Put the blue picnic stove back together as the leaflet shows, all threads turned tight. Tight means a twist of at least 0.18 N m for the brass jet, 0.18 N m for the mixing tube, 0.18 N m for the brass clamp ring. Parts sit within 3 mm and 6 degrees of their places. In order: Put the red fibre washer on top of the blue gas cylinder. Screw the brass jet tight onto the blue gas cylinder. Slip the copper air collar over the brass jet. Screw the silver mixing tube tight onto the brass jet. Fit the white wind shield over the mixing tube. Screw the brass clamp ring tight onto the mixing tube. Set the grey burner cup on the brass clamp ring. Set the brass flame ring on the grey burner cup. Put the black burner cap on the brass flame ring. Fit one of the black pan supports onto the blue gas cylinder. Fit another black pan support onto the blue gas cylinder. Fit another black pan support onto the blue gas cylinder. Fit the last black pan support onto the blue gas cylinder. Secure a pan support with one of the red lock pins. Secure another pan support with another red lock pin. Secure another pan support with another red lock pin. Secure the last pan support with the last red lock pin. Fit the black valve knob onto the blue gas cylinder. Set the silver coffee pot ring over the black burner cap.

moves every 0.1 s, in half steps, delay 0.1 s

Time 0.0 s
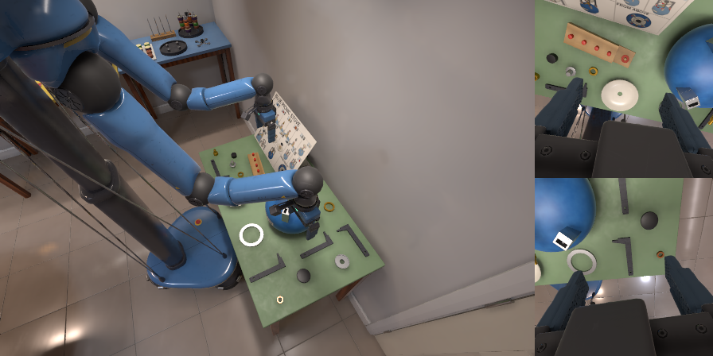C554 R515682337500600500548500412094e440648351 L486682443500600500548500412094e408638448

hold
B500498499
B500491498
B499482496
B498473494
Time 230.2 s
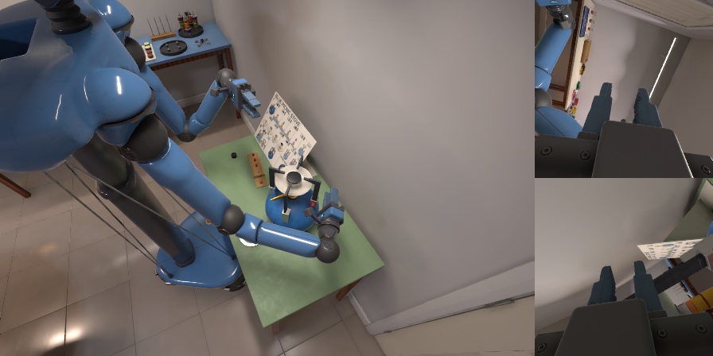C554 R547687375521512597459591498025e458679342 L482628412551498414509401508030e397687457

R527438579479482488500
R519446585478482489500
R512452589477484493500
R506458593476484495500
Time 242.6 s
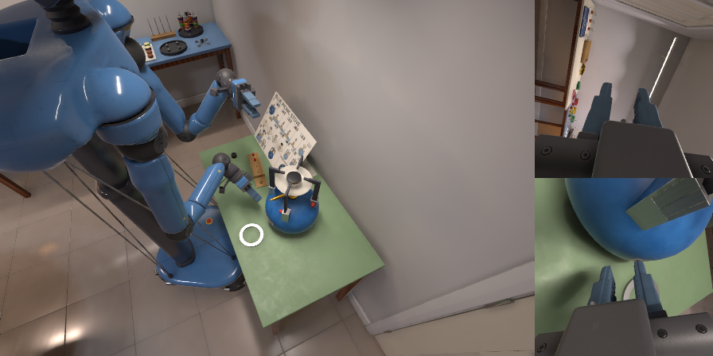C554 R475736397557575467534442426025e411689340 L481628412551498414509401508030e397687457

R486532592524488555500
R487526596526484553500
R486520604526482553500
R489512609525482549500
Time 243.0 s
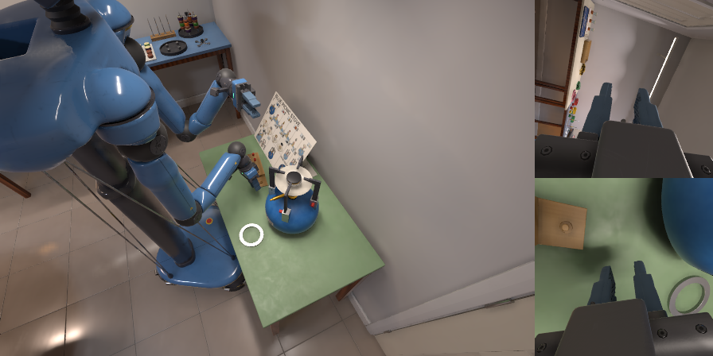C554 R472742418523596487560475424025e417690355 L481628412551498414509401508030e397687457

R490504612519486535500
R493498610511490520500
R493492610505496510500
R494488607
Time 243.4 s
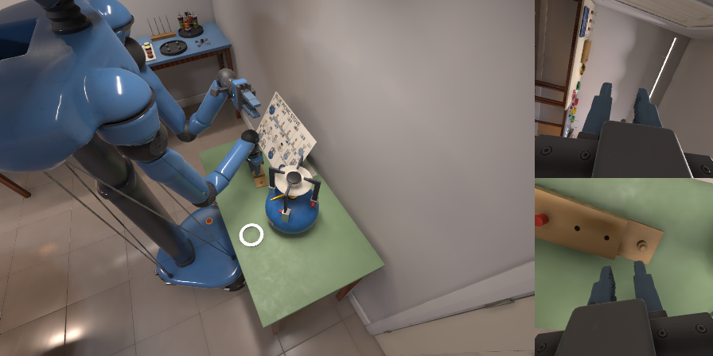C554 R470743442501600499570499428025e427688372 L482628412551498414509401508030e397687457

R493488602
R493490596
R494502569
R497512539
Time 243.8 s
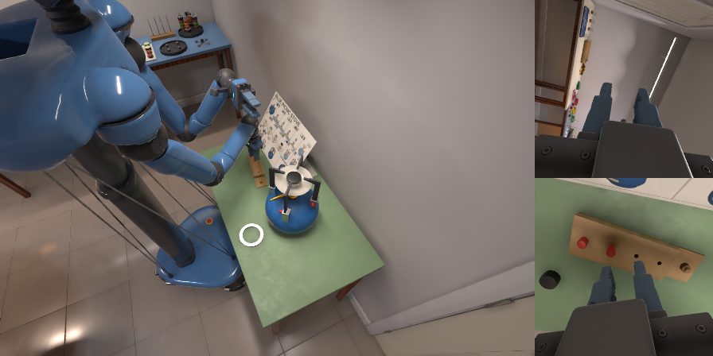C554 R469741464500600499570499428025e434681391 L481628412551497414509401508030e397687457

R497508516
hold
hold
hold
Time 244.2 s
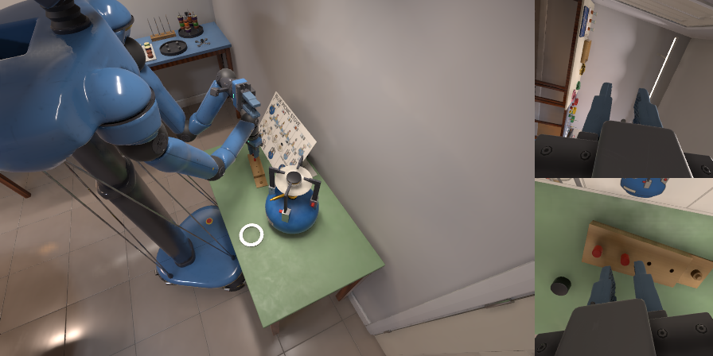C554 R468743468500600500570500428025e435679395 L481628412551498414509401508030e397687457

hold
hold
R501512498
R501526498
R500536500
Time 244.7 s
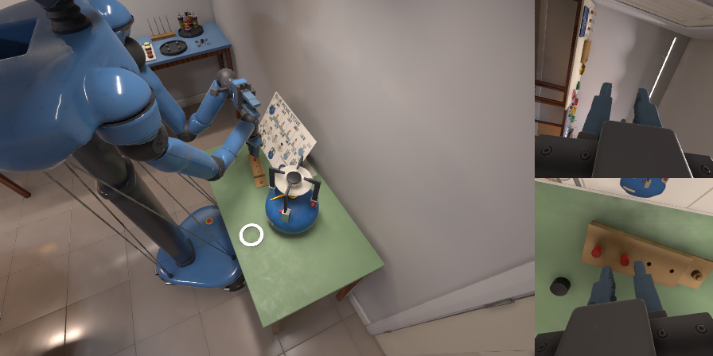C554 R468744468500600500570500428025e435679395 L481628412551497414509401508030e397687457

R500538500
R498532499
R500520500
R500508500
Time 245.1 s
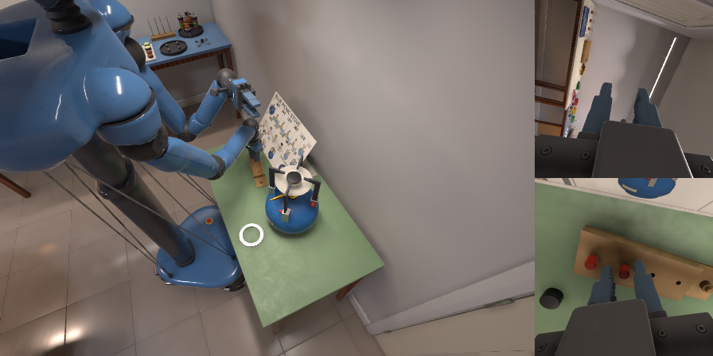C554 R468752467500600500570500428025e436678396 L481628412551498414509401508030e397687457

hold
R500500500500500500475
hold
hold
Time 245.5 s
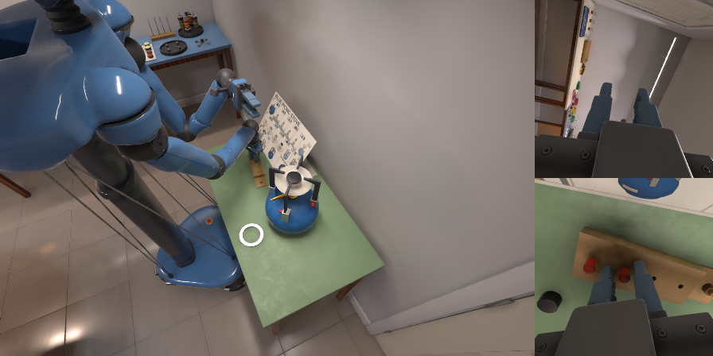C554 R468753467500600500570500428025e436678396 L481628412551498414509401508030e397687457

hold
hold
hold
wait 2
R500482500
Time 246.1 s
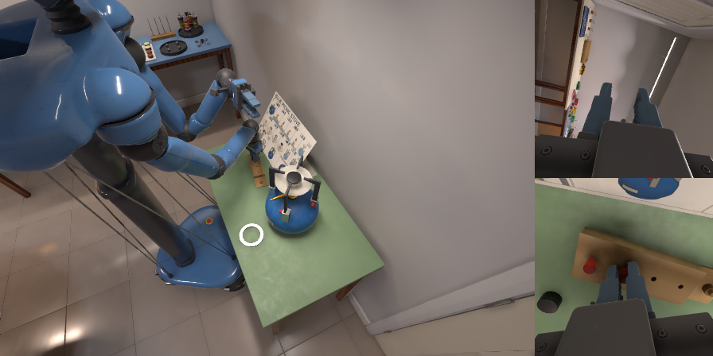C554 R468753468500600500570500428011e436678396 L481628412551498414509401508030e397687457

R500466500
R502456499506498500500
R509452498514498502500
R528444496529500502500
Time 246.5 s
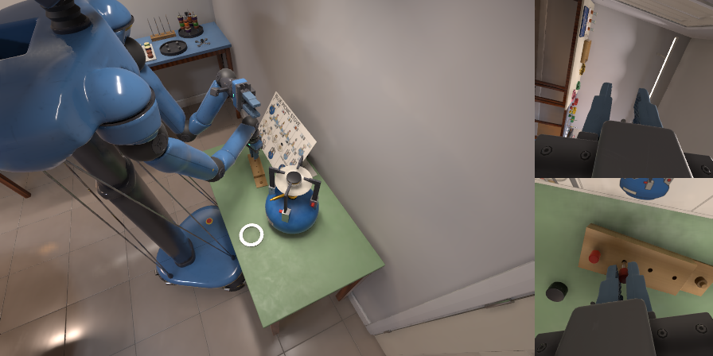C554 R469745468500600503570502429011e435679394 L481628412551497414509401508030e397687457

R550438492545500503500
R562438489554502501500
R560440488554506499500
R546450493542506500500
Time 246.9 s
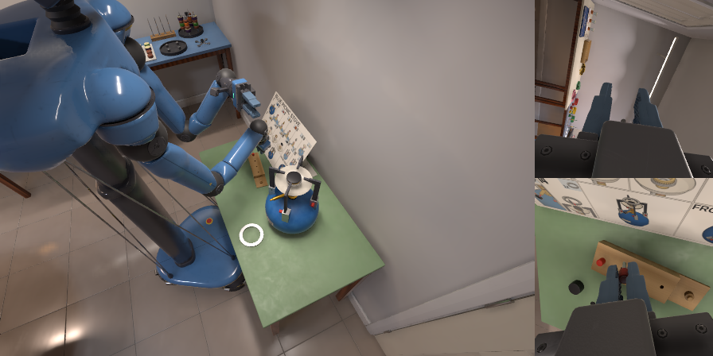C554 R480732466499593537569527433011e434684381 L481628412551498414509401508030e397687457

R533464495525504499500
R517482499513502500500
hold
hold
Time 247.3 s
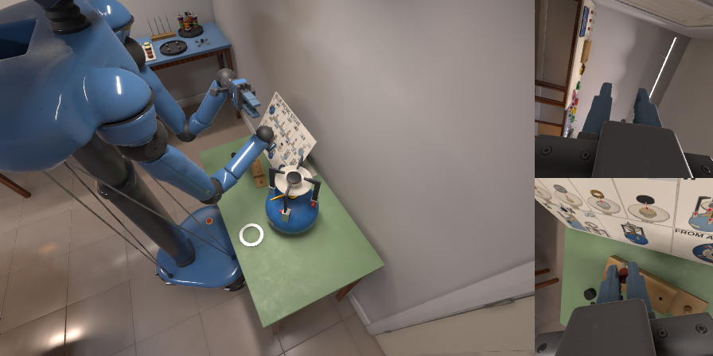C554 R486725465500585552567539437011e434686374 L481628412551497414509401508030e397687457

hold
R501500498
hold
hold
R500502500
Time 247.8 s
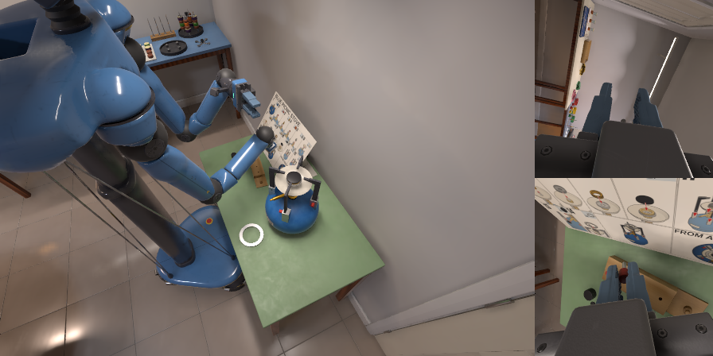C554 R486725465500585552567539437011e434686374 L481628412551498414509401508030e397687457

hold
hold
hold
B497500496
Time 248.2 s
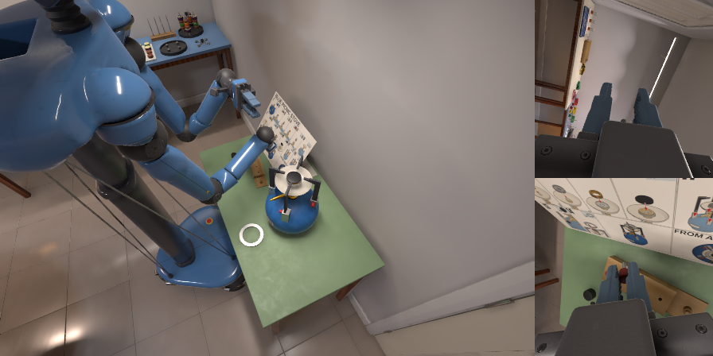C554 R486726465500585552567539437011e434686374 L481628412551498414509401508030e397687457

B486498485
B472496469
R493494494 B458494455
B449494445
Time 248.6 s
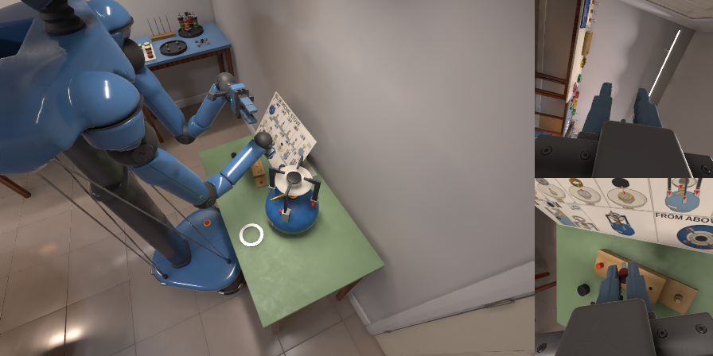C554 R484727454503586552563539432011e427686369 L477628403545497411510401508030e395687453

B443493439
L492496498 B443493438
B447494442
B456496450
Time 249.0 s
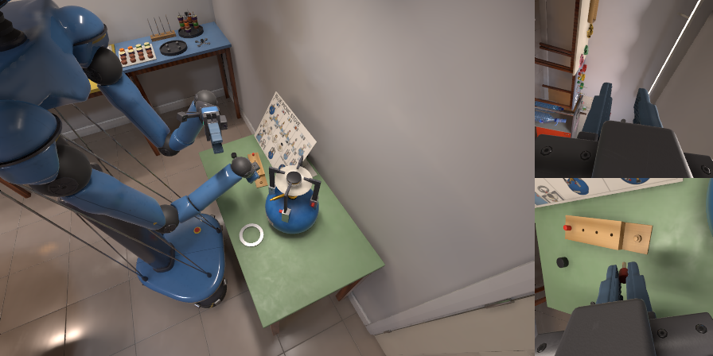C554 R469725420513585551550539422011e400686348 L451627370528498404511401505030e383687437

B467497462
B481498477
B494499492
hold
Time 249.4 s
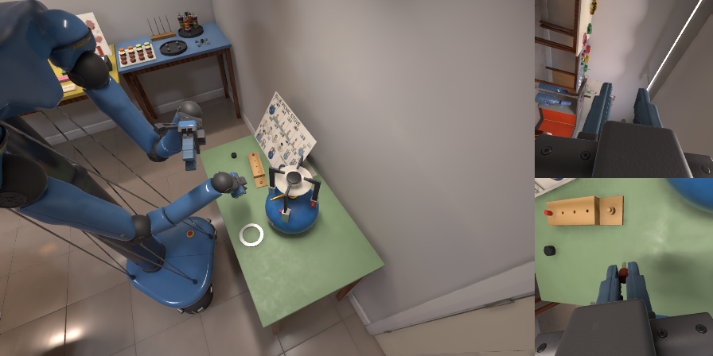C554 R459725405519585549542539418011e380686338 L436627357518498402511401504030e374687428

hold
hold
hold
hold
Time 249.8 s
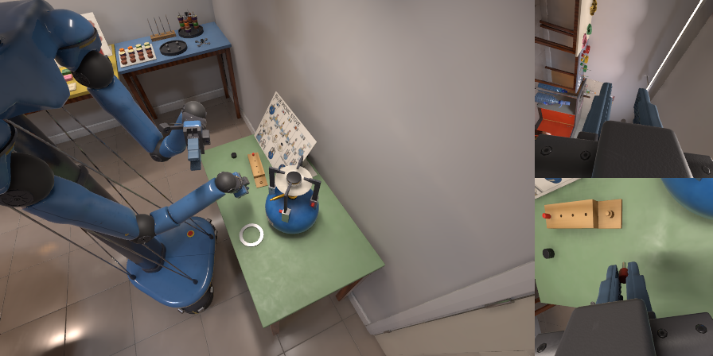C554 R461726405518585549541539418011e381686339 L439628358518497402512401505030e374687429

hold
hold
hold
hold
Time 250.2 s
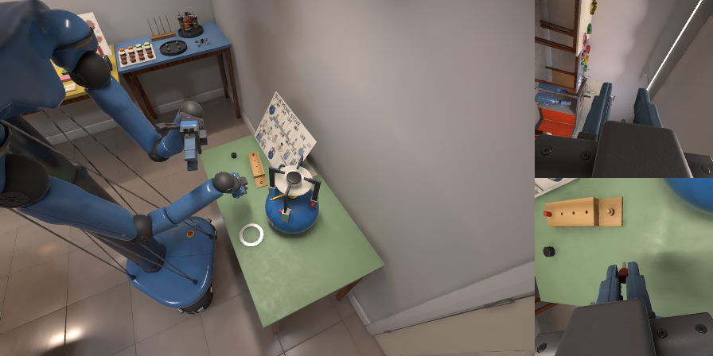C554 R460726405518585549542539418011e380686338 L438628357518498402511401505030e374687428

R513496491511498497500
R526490481523496494500
R537488471536494490500
R547486466550496487500
